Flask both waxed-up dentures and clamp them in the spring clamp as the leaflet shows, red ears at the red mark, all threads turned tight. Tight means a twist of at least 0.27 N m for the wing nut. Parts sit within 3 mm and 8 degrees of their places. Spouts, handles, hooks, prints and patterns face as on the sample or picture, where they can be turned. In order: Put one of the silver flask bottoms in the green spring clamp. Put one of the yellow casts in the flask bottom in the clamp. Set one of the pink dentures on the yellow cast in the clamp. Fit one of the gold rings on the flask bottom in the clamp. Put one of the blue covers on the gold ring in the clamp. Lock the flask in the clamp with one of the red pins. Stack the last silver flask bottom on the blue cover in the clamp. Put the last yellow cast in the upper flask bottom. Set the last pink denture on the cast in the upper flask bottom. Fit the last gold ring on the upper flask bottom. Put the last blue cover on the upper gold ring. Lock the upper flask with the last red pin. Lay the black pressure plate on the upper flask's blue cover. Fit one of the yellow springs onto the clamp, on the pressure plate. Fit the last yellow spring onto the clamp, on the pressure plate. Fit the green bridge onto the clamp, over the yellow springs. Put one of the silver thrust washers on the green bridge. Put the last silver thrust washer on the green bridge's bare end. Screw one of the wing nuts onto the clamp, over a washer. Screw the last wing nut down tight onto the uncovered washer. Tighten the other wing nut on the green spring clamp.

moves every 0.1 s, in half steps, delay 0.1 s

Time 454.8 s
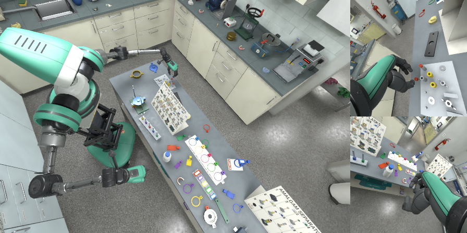C562 R477725284499600500596501530015t517526606i517568608m506544574r490540566l478539560e378709266 L522777500501600500412501548023t515472624i524434626m506434625r490460566l479460559e419731504

L504526504
L502520502
L500512500
hold
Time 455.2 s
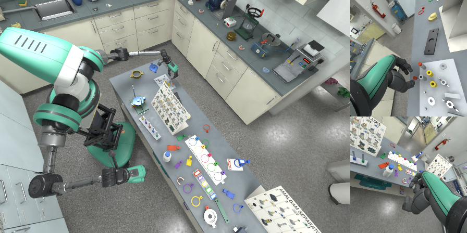C562 R477725284499600500596501530015t517526606i517568608m506544574r490540566l478539560e378709266 L523782501501600500412501548023t515472624i524434626m506434625r490460566l479460559e420732502

hold
hold
L500514500500498500500
L500530498
L500534498
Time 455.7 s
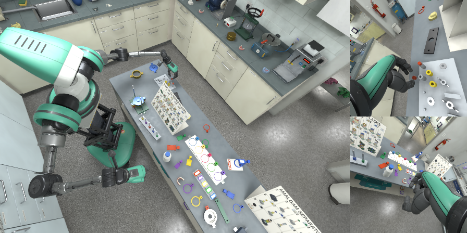C562 R477725284499600500596500530015t517526606i517568608m506544574r490540566l478539560e378709266 L522784501501600500412501548023t515472624i524434626m506434625r490460566l479460559e420732502

L500526500
L500516500
hold
hold
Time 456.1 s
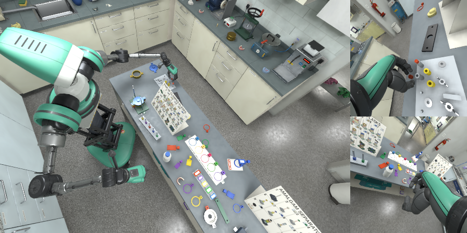C562 R477725284499600500596501530015t517526606i517568608m506544574r490540566l478539560e378709266 L523789500501600500412501548023t515472624i524434626m506434625r490460566l479460559e421734500

Lt500498500i500504500m500503500
Lt500495500i500506500m500505500
Li500506500m500505500
Lt500496500i500506500m500505500
Lt500497500i500506500m500505500
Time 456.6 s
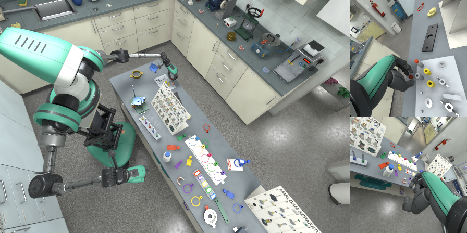C562 R477725284499600500596501530015t517526606i517568608m506544574r490540566l478539560e378709266 L523789501501600500412501548015t515468624i524439626m506439625r490460566l479460559e421734500

Lt500497500i500506499m500505500
Lt500496500i500507499m500505500
Lt500498499i500502499m500501499
Lt501492497i499503498m500503497r500500498l500500499
